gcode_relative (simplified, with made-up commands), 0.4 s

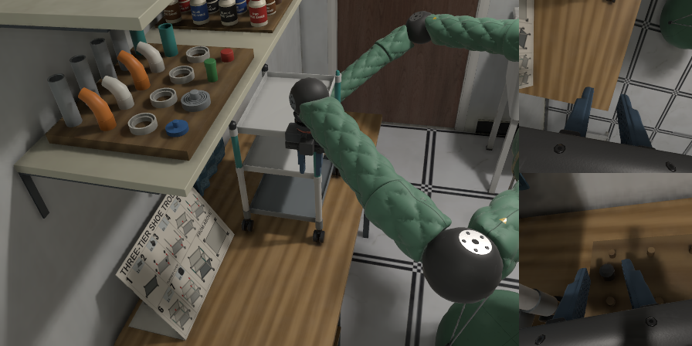R 1005 -278 86, 80 16 -58, 19 -98 0, 40. L 691 331 478, 2 1 -100, -100 -1 -2, 30. Base. Camera 446 1259 1298, 29 -70 -65, -95 -30 -10

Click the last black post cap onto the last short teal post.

T1 G91 G1 X-0.7 Y0.2 Z-1.7
T2 G91 G1 X-0.3 Y0.2 Z0.1
